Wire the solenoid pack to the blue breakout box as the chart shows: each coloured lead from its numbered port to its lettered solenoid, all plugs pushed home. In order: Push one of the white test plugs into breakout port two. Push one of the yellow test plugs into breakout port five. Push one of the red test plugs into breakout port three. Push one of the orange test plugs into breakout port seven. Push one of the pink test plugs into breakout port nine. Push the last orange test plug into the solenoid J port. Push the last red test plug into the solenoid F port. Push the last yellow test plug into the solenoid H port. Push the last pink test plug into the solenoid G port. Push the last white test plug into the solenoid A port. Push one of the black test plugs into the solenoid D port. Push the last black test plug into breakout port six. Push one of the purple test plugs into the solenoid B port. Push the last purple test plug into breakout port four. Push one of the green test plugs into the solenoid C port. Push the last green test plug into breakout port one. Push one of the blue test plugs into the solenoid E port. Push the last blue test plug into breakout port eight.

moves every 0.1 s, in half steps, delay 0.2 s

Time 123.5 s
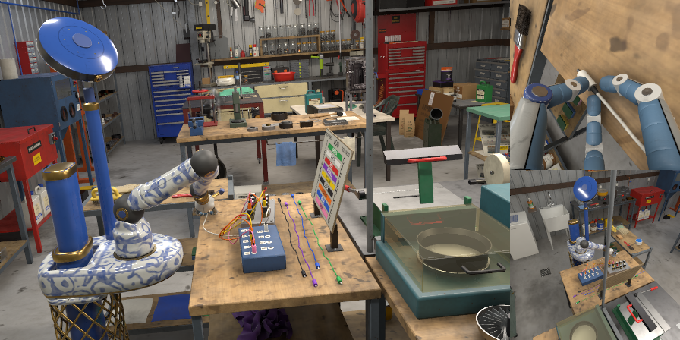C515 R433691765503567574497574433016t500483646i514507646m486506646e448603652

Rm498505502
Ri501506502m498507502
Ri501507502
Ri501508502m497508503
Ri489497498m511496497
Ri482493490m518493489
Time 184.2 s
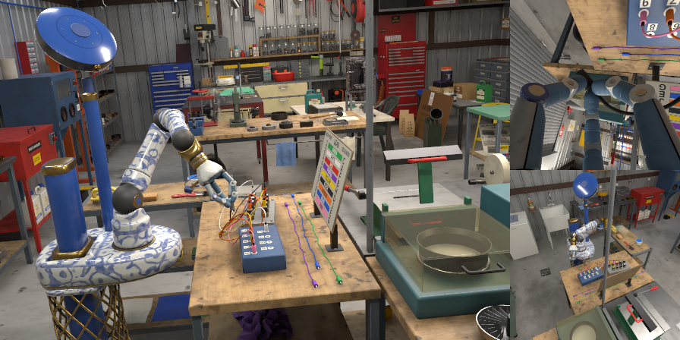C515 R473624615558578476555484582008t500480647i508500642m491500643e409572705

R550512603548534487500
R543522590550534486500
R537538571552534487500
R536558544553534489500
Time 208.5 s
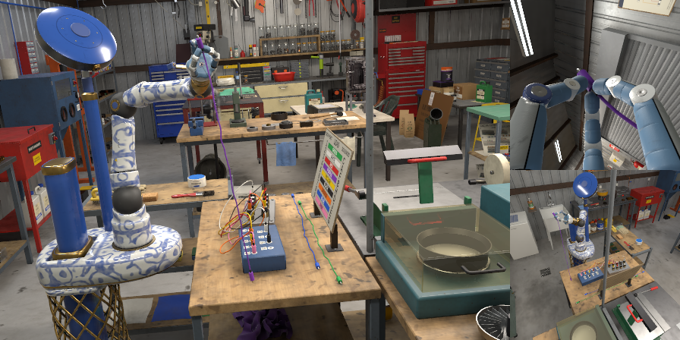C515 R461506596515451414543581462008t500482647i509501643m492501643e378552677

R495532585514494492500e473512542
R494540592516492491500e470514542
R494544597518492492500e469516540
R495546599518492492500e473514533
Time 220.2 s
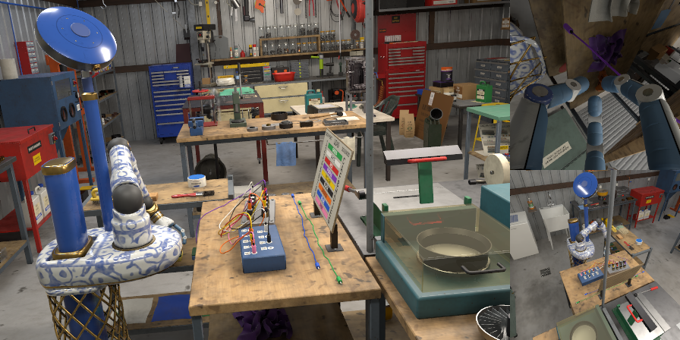C515 R400730750561573471566432469018t500483647i515509647m485509647e350612738

R525574488
R522556490
R516536491501500502500
R507516496
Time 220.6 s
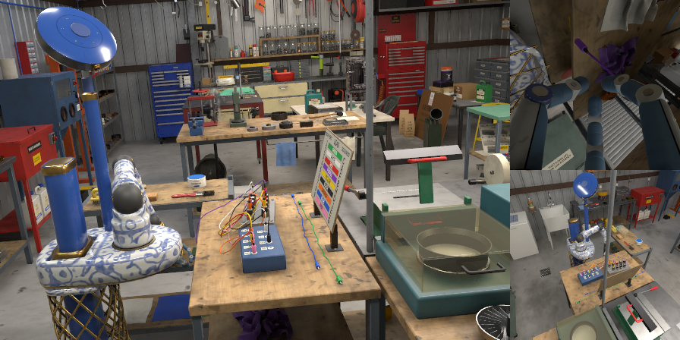C515 R405749747561574471566432469018t500483647i515509647m485509647e352628742

hold
hold
hold
hold
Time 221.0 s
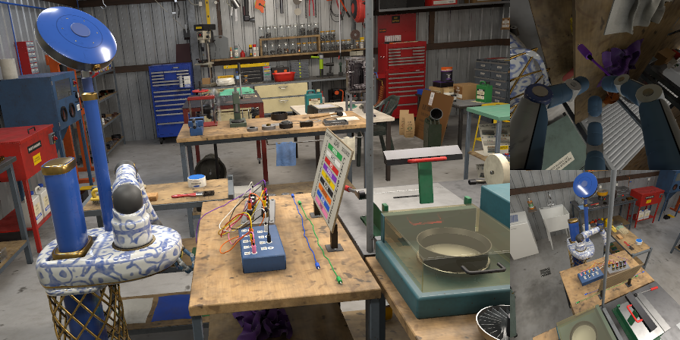C515 R407753747561574471567433468018t500483647i515509647m485509647e352630742

R504510500
R508520498
R512528498
R514534497
R517538498
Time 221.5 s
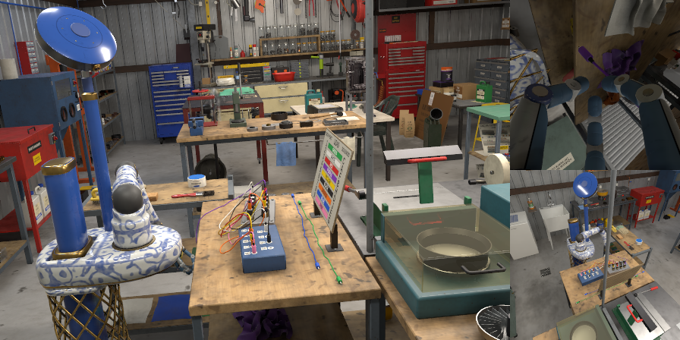C515 R408756747561574471567433468018t500483647i515509647m485509647e353633742

R517540498
R515536498
R513530499
R511524499
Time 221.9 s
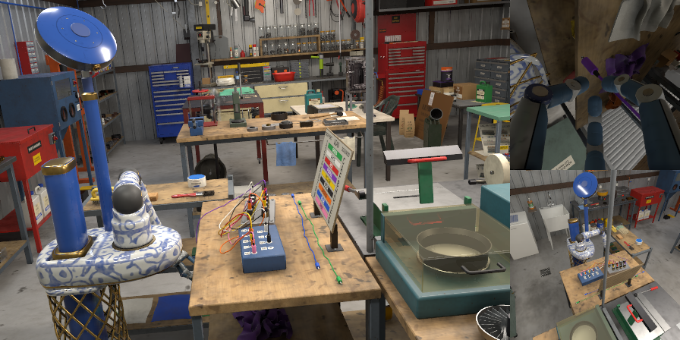C515 R412765746561574471567433469018t500483647i515509647m485509647e356642743

R508516498
R504508498
hold
hold
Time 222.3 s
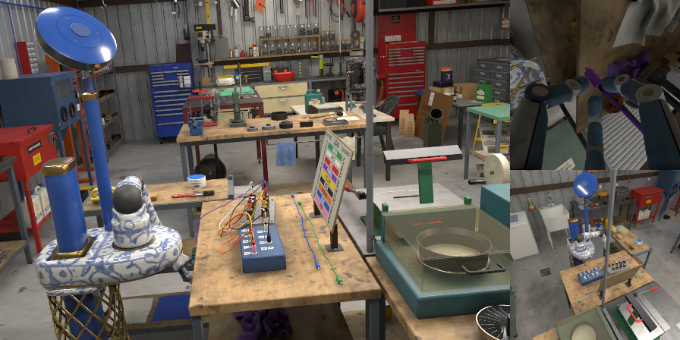C515 R414769746561574471567433468018t500483647i515509647m485509647e357646743

R506500499
R511502496
R512502493
R511502491
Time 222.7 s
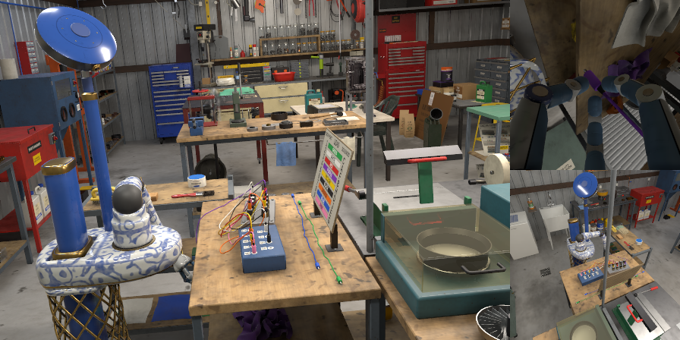C515 R415770745561574471567433468018t500483647i515509647m485509647e358646743

R511502494
R507500496
R505500497
hold
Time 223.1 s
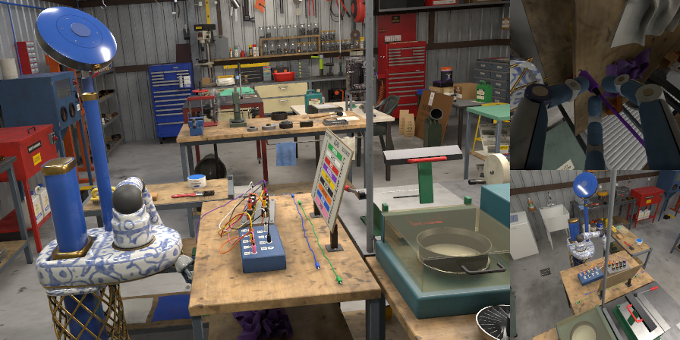C515 R417770744561574471567433468018t500483647i515509647m485509647e358647743

R502500499
hold
hold
hold
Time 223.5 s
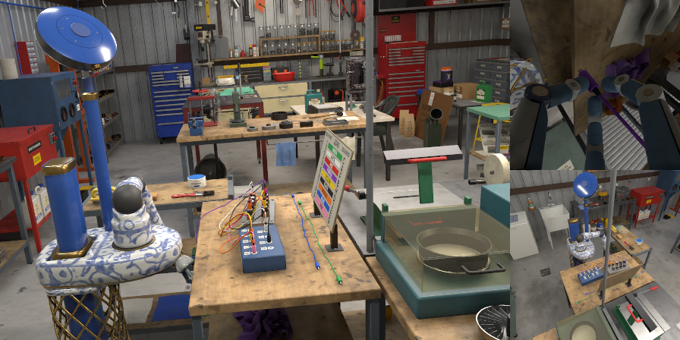C515 R418770744561574472567433468018t500483647i515509647m485509647e359647743

hold
Ri495497500m505497500
Ri483490490m517490490
Ri483490490m517490490
Ri484491489m516491489
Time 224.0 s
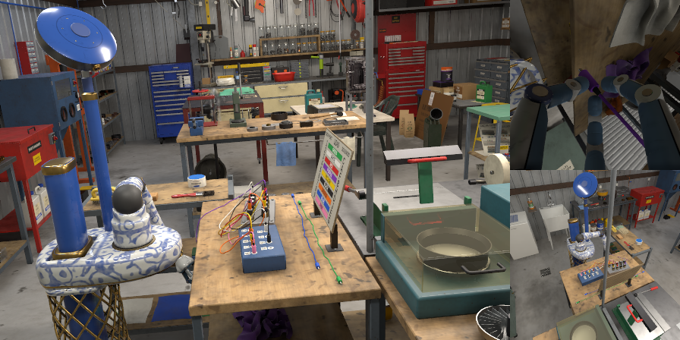C515 R418770744561574472567433468011t500483647i510506646m490506646e359647743

Ri482493488m518494488
Ri482495488m519496488
Ri482496488
Ri482497489
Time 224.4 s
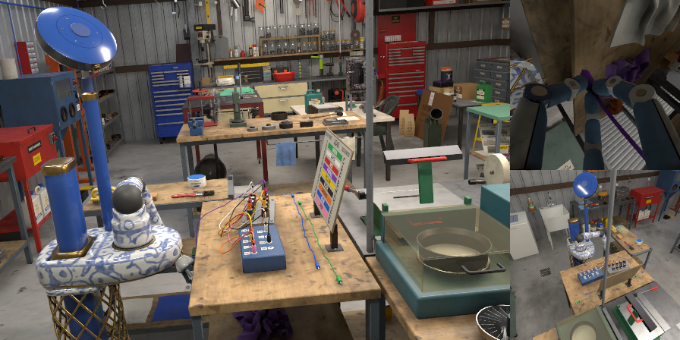C515 R418770744561574472567433468007t500482647i508501643m492501642e359647743

Rm518497489
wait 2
R494484501
R489468504
R485450506
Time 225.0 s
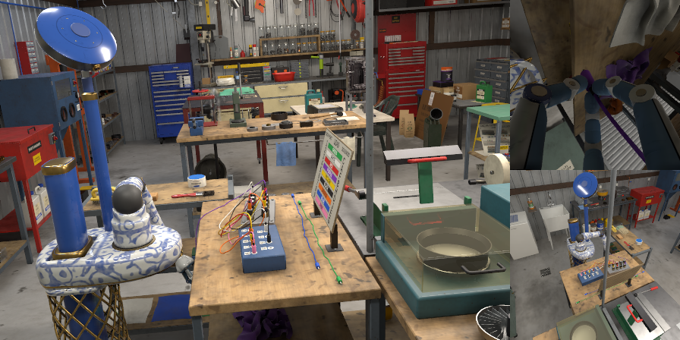C515 R418770744561574472567433468007t500482647i508501643m492501642e359647743

R482436505
R479420507
R479406507
R482390508e495396487
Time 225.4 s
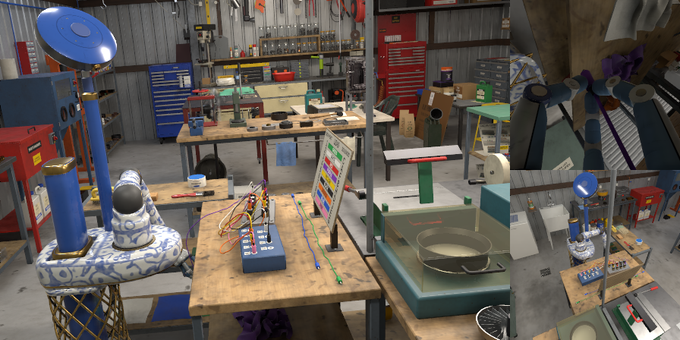C515 R414757745561574472567433468007t500482647i508501643m492501642e354632743

R483378507e502386478
R488376507497500499500
R489374506497498495500
R491372505496496493500
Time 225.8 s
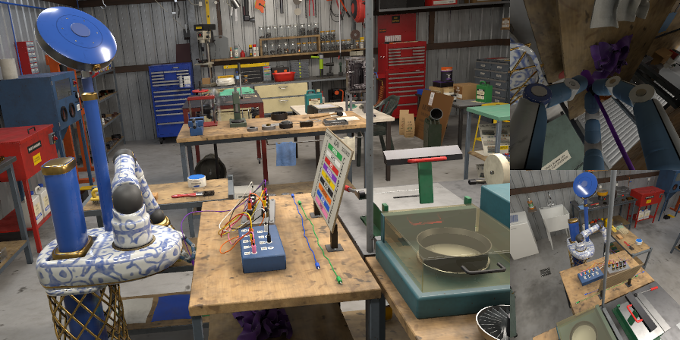C515 R409733747561575472568433468007t500482647i508501643m492501642e353607738

R494372506495494491500e504406450
R498372505496494489500e517410447
R500372504495494487500e520416445
R500372504495492487500e517424440
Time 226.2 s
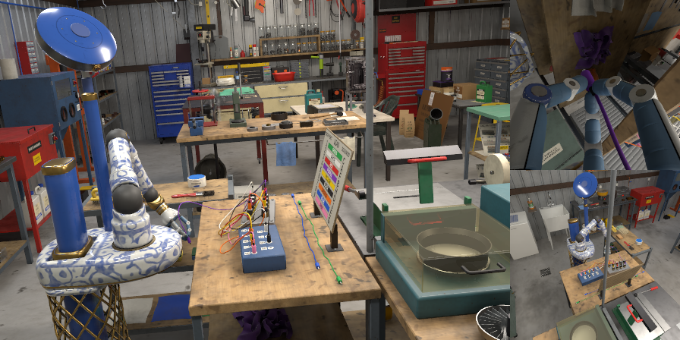C515 R408705749565572474566430472007t500482647i508501643m492501642e354586726

R505374504498492488500e530430438
R505374504498492488500e535434435
R508372502498492488500e525442434
R508372502499494487500
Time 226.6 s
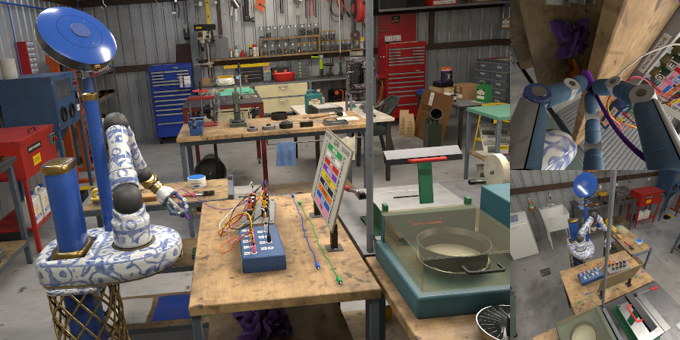C515 R408677749572566478562425477007t500482647i508501643m492501642e360569712

R508372502500494488500
R511372503500492488500
R514372501502492487500
R514372501502492487500
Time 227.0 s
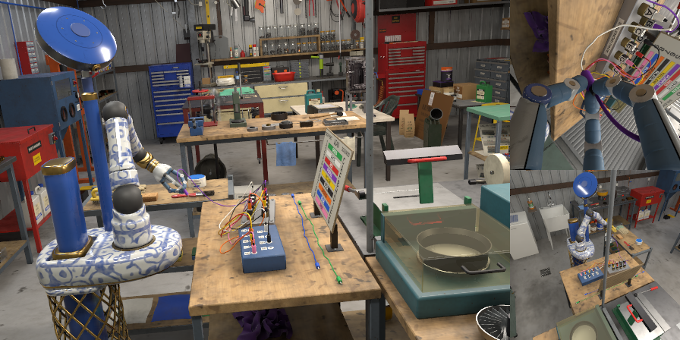C515 R409652750577561482558421480007t500482647i508501643m492501642e363560699

R516374500502492487500
R518372499504492486500
R521372500504492486500
R524374498504492486500
